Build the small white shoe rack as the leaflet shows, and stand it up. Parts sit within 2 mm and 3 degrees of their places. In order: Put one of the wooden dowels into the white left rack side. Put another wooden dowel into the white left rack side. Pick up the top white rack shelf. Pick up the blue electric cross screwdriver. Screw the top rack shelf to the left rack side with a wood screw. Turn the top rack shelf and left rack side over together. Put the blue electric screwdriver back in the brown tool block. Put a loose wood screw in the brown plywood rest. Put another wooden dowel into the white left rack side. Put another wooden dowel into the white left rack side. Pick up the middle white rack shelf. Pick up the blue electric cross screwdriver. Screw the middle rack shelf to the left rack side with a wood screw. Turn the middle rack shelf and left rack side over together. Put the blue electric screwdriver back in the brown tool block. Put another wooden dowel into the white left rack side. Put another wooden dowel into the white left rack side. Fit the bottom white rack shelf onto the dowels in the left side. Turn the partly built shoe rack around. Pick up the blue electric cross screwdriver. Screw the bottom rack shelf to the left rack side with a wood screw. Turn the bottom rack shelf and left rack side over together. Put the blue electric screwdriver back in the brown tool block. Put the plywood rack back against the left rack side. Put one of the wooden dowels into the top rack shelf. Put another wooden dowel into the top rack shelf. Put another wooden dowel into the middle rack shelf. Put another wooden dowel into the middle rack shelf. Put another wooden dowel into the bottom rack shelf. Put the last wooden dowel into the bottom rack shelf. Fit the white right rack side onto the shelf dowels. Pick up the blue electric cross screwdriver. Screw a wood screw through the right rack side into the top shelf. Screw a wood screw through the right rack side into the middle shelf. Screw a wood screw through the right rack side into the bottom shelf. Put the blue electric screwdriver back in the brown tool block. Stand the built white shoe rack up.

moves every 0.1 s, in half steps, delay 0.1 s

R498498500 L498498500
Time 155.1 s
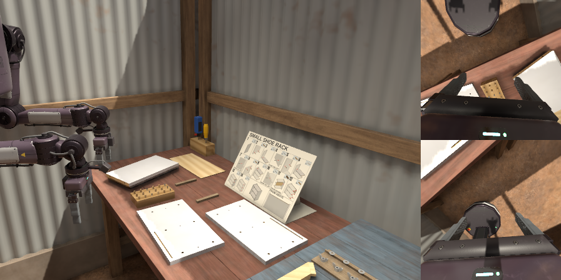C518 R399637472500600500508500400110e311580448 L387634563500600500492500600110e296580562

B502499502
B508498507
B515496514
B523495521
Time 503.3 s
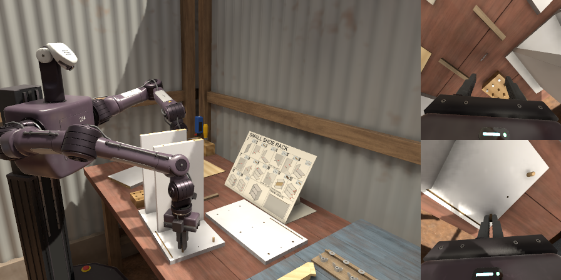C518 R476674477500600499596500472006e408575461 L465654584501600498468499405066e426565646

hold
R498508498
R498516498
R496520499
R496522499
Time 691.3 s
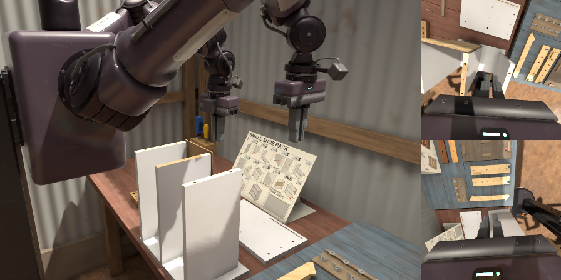C518 R546557416501600500419501441007e515478348 L507575467500600500568500426006e443483508

L533514443498516498500e541508446
L520518467500510498500e529508462
L508522485500506500500
L499524496
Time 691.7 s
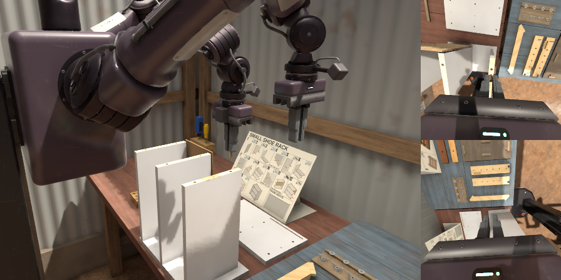C518 R546557416501600500419501441007e515478348 L514579455500600500559500419006e454485496

L496522501
L496512501500500498500
L496504501
hold
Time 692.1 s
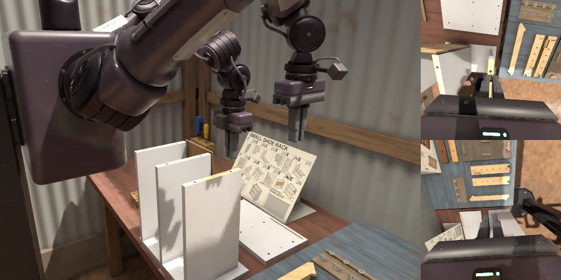C518 R546557416501600500419501441007e515478348 L514582455500600500559500419006e454487496

hold
hold
hold
R495498505 L497500505
hold
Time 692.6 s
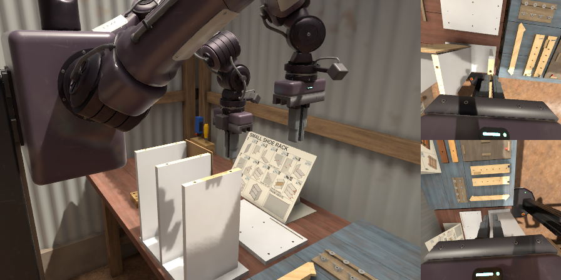C518 R546557416501600500419501441007e515478348 L514582455500600500559500419006e454487496

R494498503
hold
R496498501
hold
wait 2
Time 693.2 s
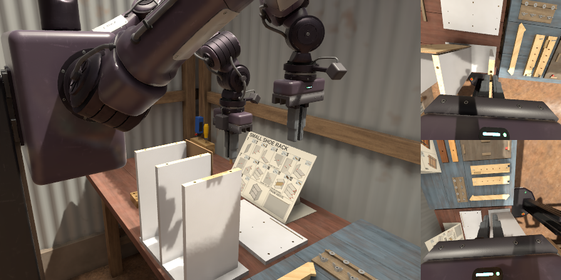C518 R545557417501600500419501441007e515478348 L514583456500600500559500419006e454487496

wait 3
L496510501
L496522501
L496524501
L496520501
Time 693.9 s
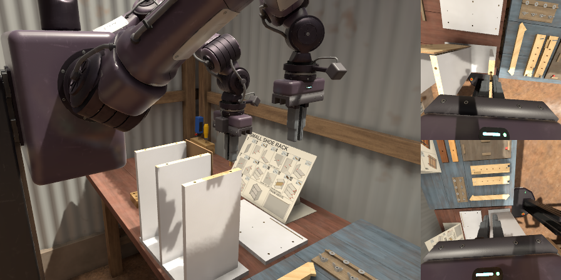C518 R545557417501600500419501441007e515478348 L514586456500600500559500419006e455489497

L496518501
L496514501
L498508500
hold
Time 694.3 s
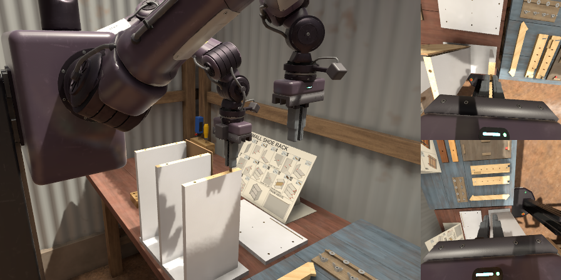C518 R545557417501600500419501441007e515478348 L514589455500600500559500419006e456491497

hold
hold
L496512503
L496520501
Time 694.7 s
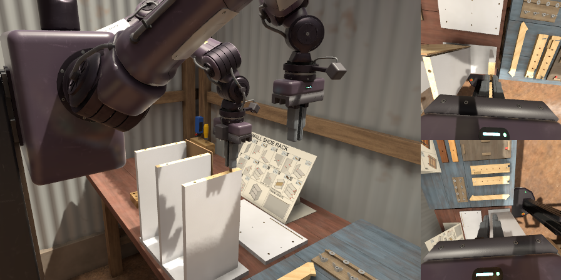C518 R545557417501600500419501441007e515478349 L514589455500600500559500419006e457491497

L496524503
L496528503
L496526503
hold
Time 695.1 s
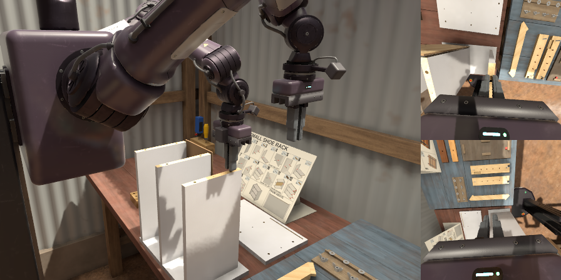C518 R545557417501600500419501441007e515478349 L514591455501600500559499419006e457492497

hold
hold
L496508503
L496500503500500500510
L496498503
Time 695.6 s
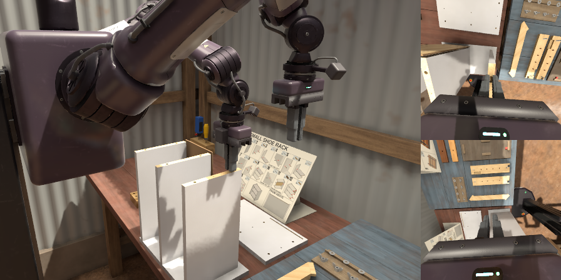C518 R545557417501600500419501441007e515478349 L514592455500600500559499419006e457493497

hold
hold
hold
hold
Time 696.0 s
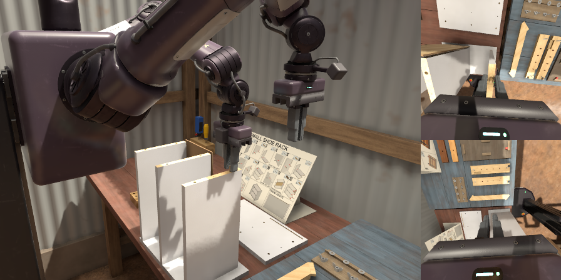C518 R545557417501600500419501441007e515478348 L514592456500600499559499419016e457492497

L496494499
L496480499
L498466500
L496474501
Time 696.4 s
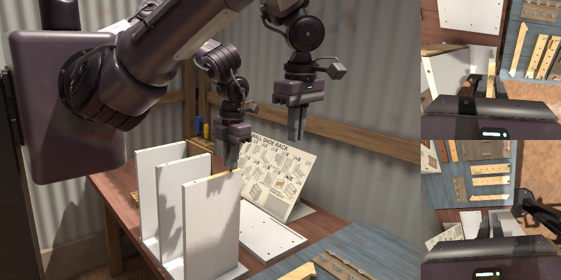C518 R546557417501600500419501441007e515478348 L514588456501600499559499419016e456490497

hold
hold
L498500502500500500484
hold
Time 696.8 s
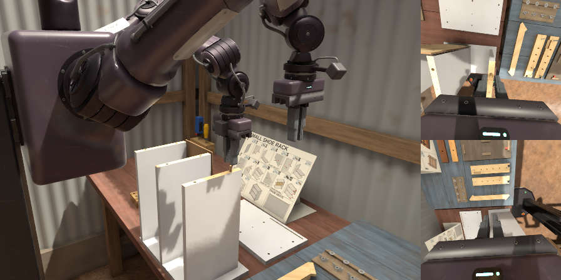C518 R545557417501600500419501441007e515478348 L514587456500600499559499419016e456490497

hold
hold
hold
hold
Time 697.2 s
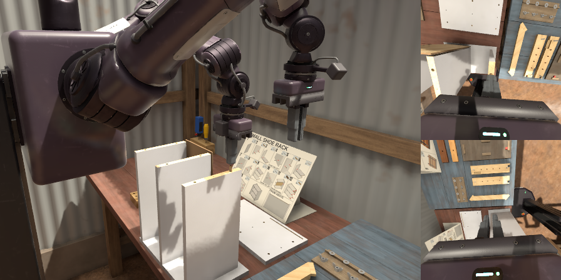C518 R545557417501600500419501441007e515478348 L514587456500600499559499419000e456490497

L496500501
L496508501
L496518501
L496522501
L496524501
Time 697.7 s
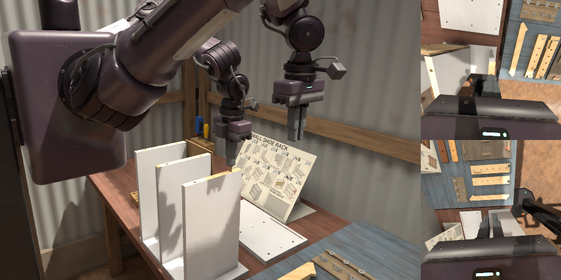C518 R545557417501600500419501441007e515478348 L514588456500600499559499419000e456491497

L496534501
L496542501
L496540501
hold
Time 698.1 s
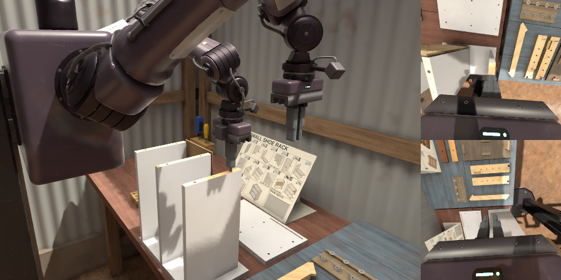C518 R545557417501600500419501441007e515478349 L514590456501600500559499419000e457492497

hold
L496504501e501496492
L494476503500498502520
L489454510500492500500
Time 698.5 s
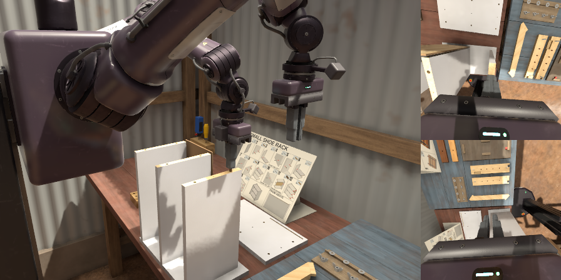C518 R546557417501600500419501441007e515479349 L514590456500600500559500419000e456490497

L477446523500484498500
L458460548500470498500
L446478574500458498500
L437492598500448500500
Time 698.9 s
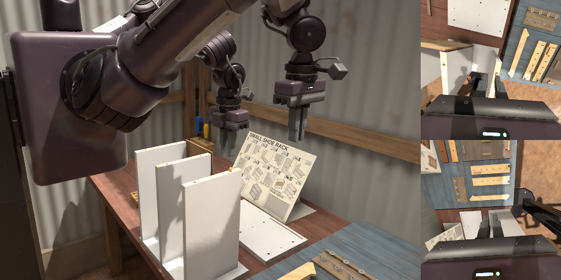C518 R546557416501600500419501441007e515478348 L510581461501600500569499428020e450487503

L430498611500440502500e426506579
L427500613498438502500e415508574
L425500613500438500500e408512567
L425500613500438500500e405516558
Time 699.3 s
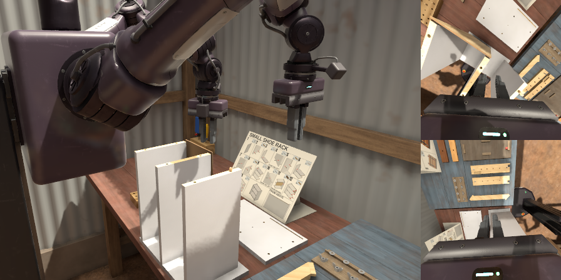C518 R546557417501600500419501441007e515478348 L496580484501600499593499464020e433488521

L423498612500438502500
L423498614500438502500
L425500613500438502500e407514527
L427502613500438502500e413508514
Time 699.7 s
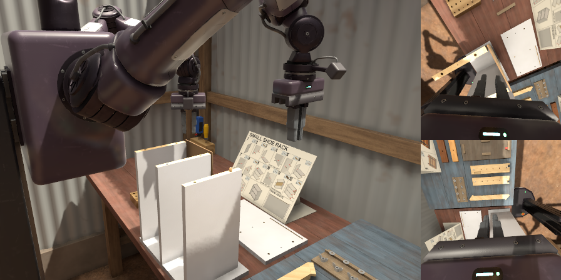C518 R545557417501600500419501441007e515478348 L477580513501600499599499517020e404493533

L429504613500438500500e419518511
L428522609500438500500e429534512
L431542602502438502500e443542512
L440568591502438502500e463552513
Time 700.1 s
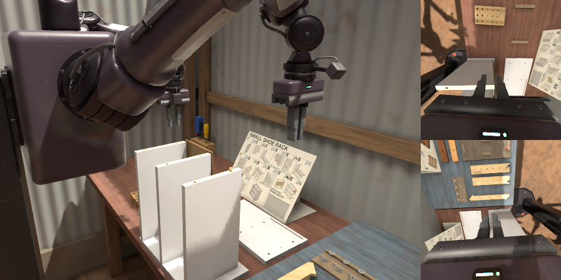C518 R545557417501600500419501441007e515478348 L464582534501600499583500555020e390497535

L448590580500438502500
L455606569500438502500
L460612562502436502500e497558510
L462614560502436500500e501568510
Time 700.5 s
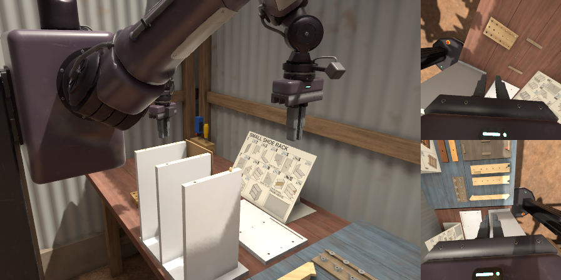C518 R545557417501600500419501441007e515478348 L451604554500600499543501590020e383512538

L462614558502438500500e509562509
L462614558502438500500e515554508
L465612555502440500500e531548506
L469606551502442500500e537548505
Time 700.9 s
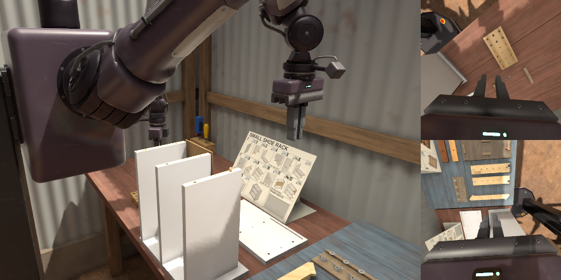C518 R545557417501600500419501441007e515478348 L442630568499600499496501600020e385524540

L474596546502448498500e543542504
L480588533502456498500e540548500
L489574522502462500500e540548497
L493562511502470500500e538544497
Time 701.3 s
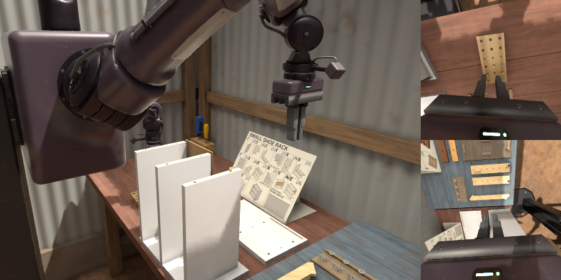C518 R545557417501600500419501441007e515478348 L436648576500600499463501593020e391531540

L501548504502478498500e532534496
L502538500502488498500
L500534498502494500500
L499530496
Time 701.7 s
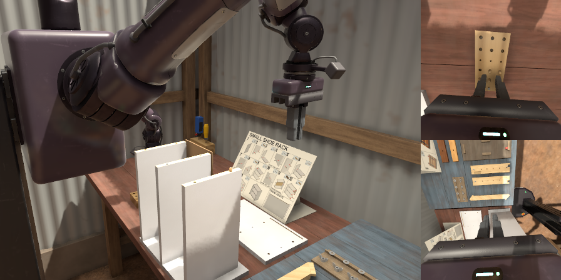C518 R545557417501600500419501441007e515478348 L435660579500600500447500585020e396539539

L501524496
L500512498
hold
L500498498
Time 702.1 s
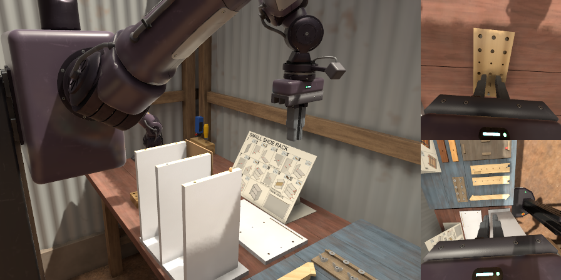C518 R545557417501600500419501441007e515478348 L435666579500600500446500584020e399543538

hold
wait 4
L501496494
hold
hold
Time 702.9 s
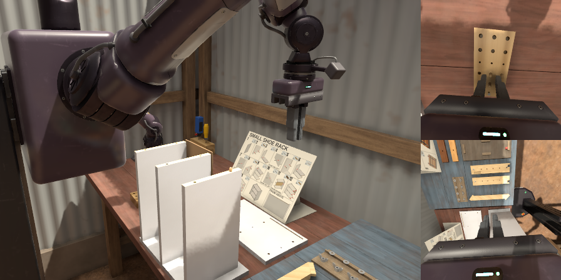C518 R545557417501600500419501441007e515478348 L436666578500600500446500584020e399543538

hold
L499512496
L501524494
L501526494
L499520496
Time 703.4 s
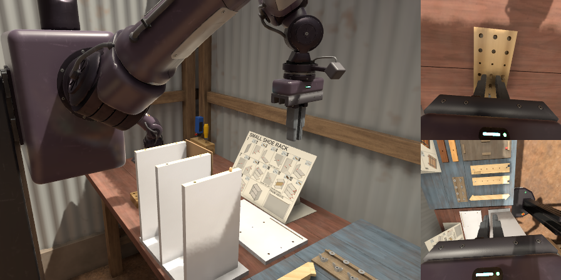C518 R545557417501600500419501441007e515478348 L436669578500600500446500584020e402546537

L499510496
hold
hold
L497498496500500500480
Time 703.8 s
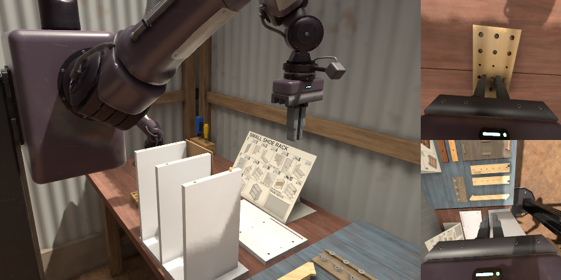C518 R545557417501600500419501441007e515478348 L436672578500600500446500584020e402547537

hold
hold
hold
hold
hold
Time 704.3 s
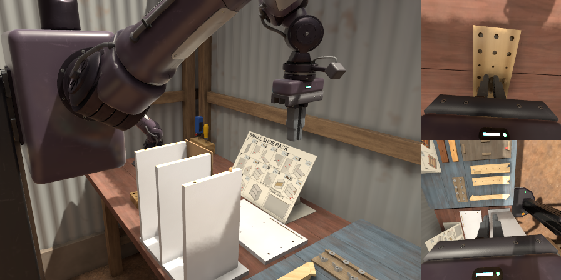C518 R545557417501600500419501441007e515478348 L436672578500600500446500584006e402547537

hold
hold
hold
hold
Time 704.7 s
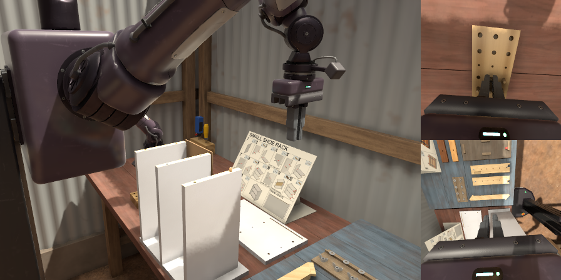C518 R545557417501600500419501441007e515478348 L436672578500600500446500584006e402547537

hold
L500474498
L499452496500502500500
L499440496500508500500
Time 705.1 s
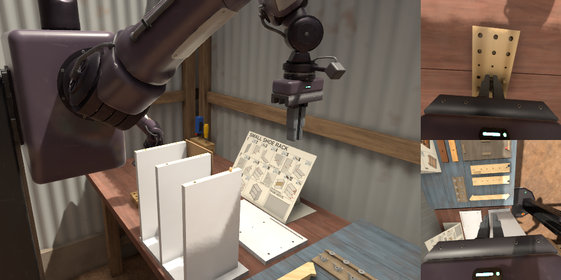C518 R545557417501600500419501441007e515478348 L436668578500600500447500585006e399543538

L499436492500516500500
L504422485500528500500e473444510
L508408473498540500500
L514394458498548500500
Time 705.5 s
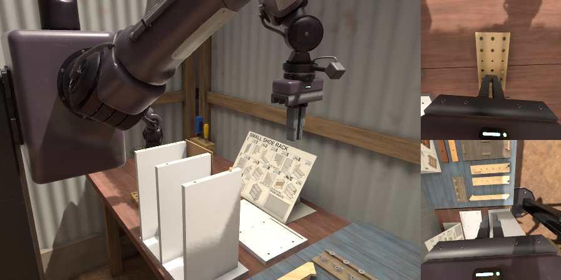C518 R545557417501600500419501441007e515478348 L437656576500600500458500591006e394535540

L519388445500554500500
L520384439500558502500
L522384436498558502500
L524384438498558500500
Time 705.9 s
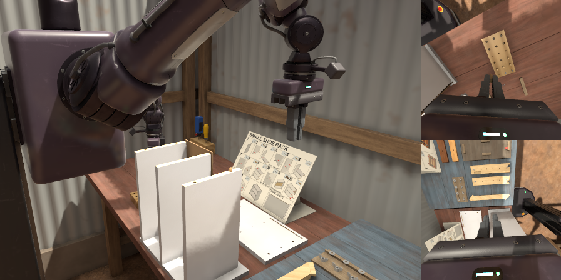C518 R545557417501600500419501441007e515478348 L441632565500600500496500600006e382524539

L524384438500558500500
L522384438500556502500e495468497
L522386438498556502500e508464499
L520398441498552502500e512456498
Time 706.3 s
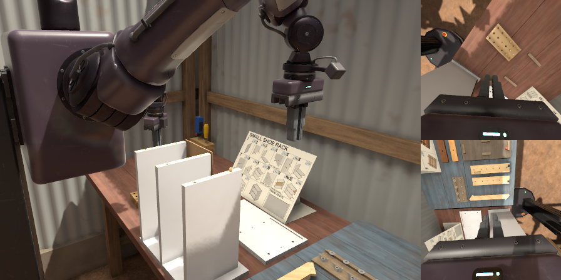C518 R545557417501600500419501441007e515478348 L446607552501600501539499592006e376518537

L519412447498544500500e520442495
L521418445498542500500e525434492
L526418426500550502500e531428490
L533428405500556502500e541434490
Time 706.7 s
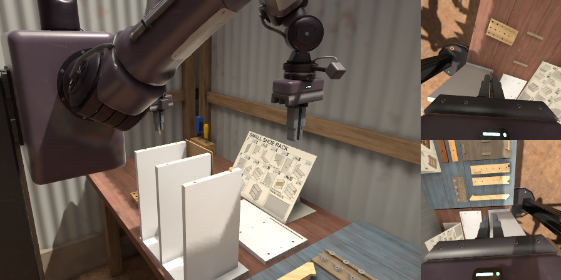C518 R545557417501600500419501441007e515478348 L451584539500600500572500569006e379503536

L541450389500556500500e553438489
L546472381498558500500e566430483
L545488375498558500500e578438479
L547496374498556498500e586452478
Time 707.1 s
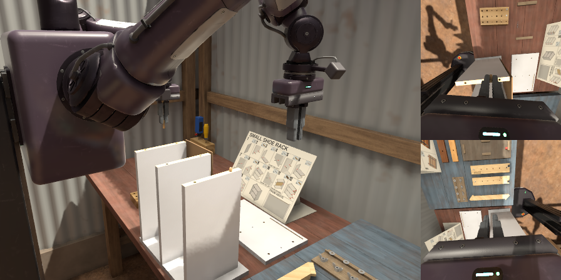C518 R545557417501600500419501441007e515478348 L460575515499600501595500531006e393489532

L547500372498556498500e595462475
L547500372498558500500e603466468
L547502372498558500500e607470457
L549500372496558499500e606478449
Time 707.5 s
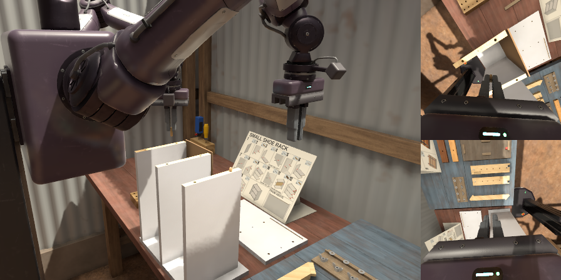C518 R545557417501600500419501441007e515478348 L470575488499600501599501488006e414480524

L549498370496558499500e605490445
L547500372498556498500
L544500381498554498500
L540500392498550498500
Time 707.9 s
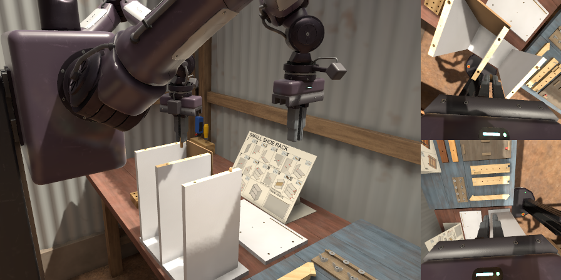C518 R545557417501600500419501441007e515478348 L481575461500600501585501448006e436478510

L532504407498542500500
L524506426498534500500e546498439
L519508445498528498500
L511512462500520498500
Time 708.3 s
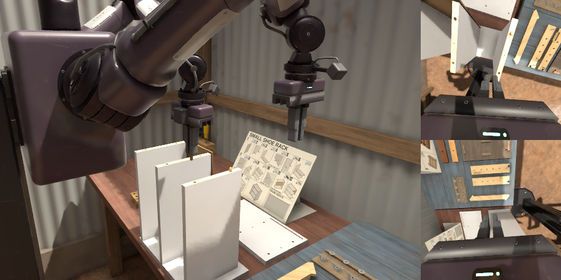C518 R546557416501600500419501441007e515478349 L488576442499600501566501425006e446477496

L503518479498512498500
L501522492
L500524498500502500500
L498520498
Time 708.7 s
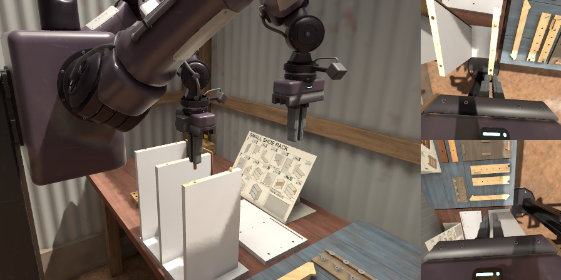C518 R545557417501600500419501441007e515478349 L490580438500600500560500420006e450479494

L496510499
L496502501
hold
hold
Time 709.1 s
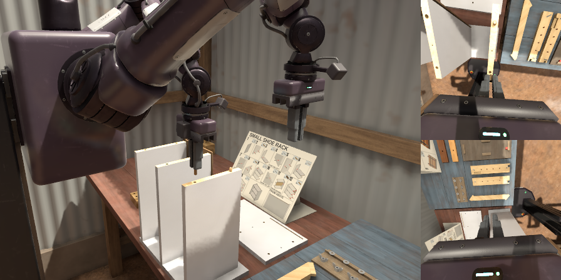C518 R546557417501600500419501441007e515478348 L490583438500600500559500419006e451480493

hold
hold
L496500503
L494500503
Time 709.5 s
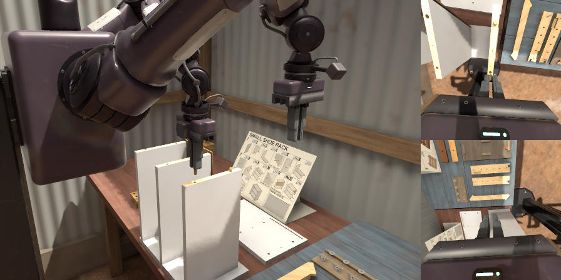C518 R545557417501600500419501441007e515478349 L490583438500600500559500419006e451480493

L494500503
hold
hold
hold
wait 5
